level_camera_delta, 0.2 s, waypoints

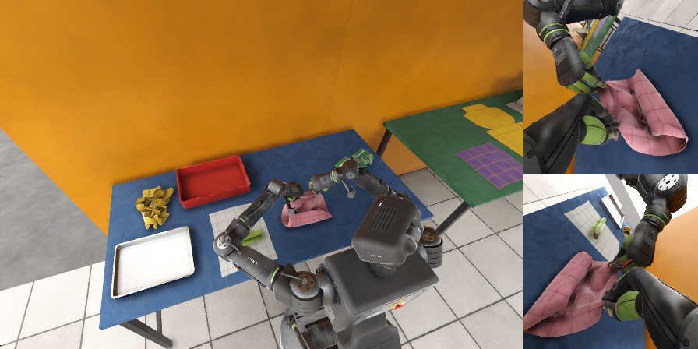R 246 969 748, -10 95 29, -98 -5 -19, 0, tips 15 39 125, 23 48 125, 4 48 125, -12 47 122, -27 49 109. L 135 981 718, -9 95 29, -92 3 -40, 0, tips 15 -39 126, 22 -50 126, 2 -46 125, -12 -47 122, -28 -49 109. Base. Camera 1909, -1 74 67, 100 2 0

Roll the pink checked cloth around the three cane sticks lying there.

R506497481504500501500t503531486i496484492m501492495r500500500l500500500 L506498483504500500500t504467485i498518492m502508496l500500500
